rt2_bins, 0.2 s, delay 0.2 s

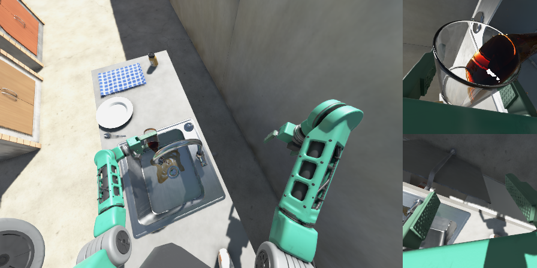R 540 -185 271, 0 0 -100, 0 -100 0, 104. L 349 376 98, 85 -41 -33, -33 7 -94, 76. Base. Camera 249 27 811, 32 17 -93, 48 -88 0

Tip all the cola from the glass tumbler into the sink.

0 128 128 128 128 128 128 0 126 124 132 151 118 119 92 128 128 128
